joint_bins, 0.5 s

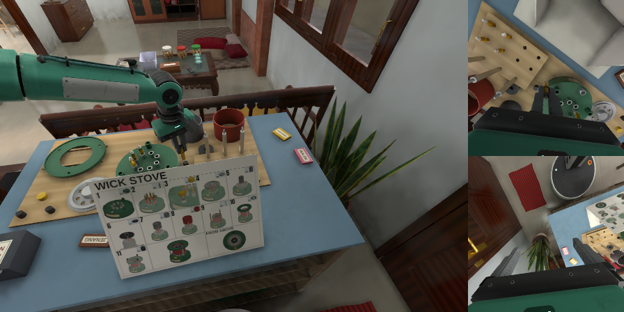R joints 164 71 -126 110 -57 115 -140, 389 -427 543, 0 0 -100, 0 100 0, 110. L joints 108 32 -121 96 103 -67 94, 613 168 199, 1 -1 -100, -60 80 -1, 10. Torso joints 687. Base. Head 0 47. Camera 135 -1 678, 68 0 -73, 0 -100 0

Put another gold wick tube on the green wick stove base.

128 128 128 128 128 128 128 255 130 174 123 130 119 121 29 0 127 128 128 128 128 128
